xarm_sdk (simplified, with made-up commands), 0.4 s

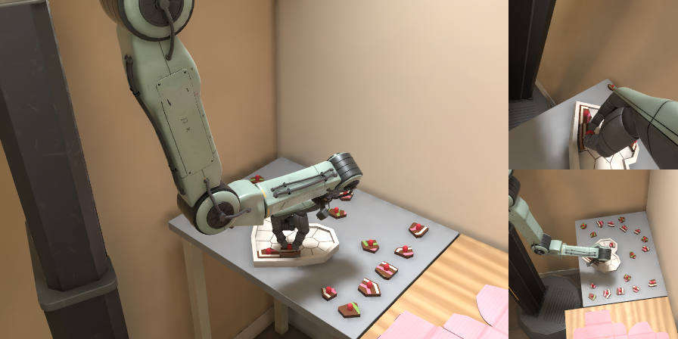R 392 129 857, 0 0 -100, -63 78 0, 1, tips 20 41 149, 22 69 150, 8 54 76, -13 51 67. Camera -115 -803 1719, 35 78 -52, 90 -43 -4
arm.set_servo_cartesian([392.2, 128.7, 857.2, -179.9, 0.1, -141.1])
arm.set_gripper_position(8)
arm.move_thumb(20.2, 41.4, 148.6)
arm.move_index(21.8, 68.7, 150.5)
arm.move_middle(8.4, 54.5, 75.9)
arm.move_ring(-13.4, 51.4, 66.9)

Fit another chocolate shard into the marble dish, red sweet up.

arm.set_servo_cartesian([389.5, 126.9, 846.6, -180.0, 0.0, -140.1])
arm.set_gripper_position(0)
arm.move_thumb(20.7, 46.9, 147.1)
arm.move_index(22.3, 63.2, 149.0)
arm.move_middle(8.4, 53.6, 76.4)
arm.move_ring(-13.4, 50.6, 67.4)
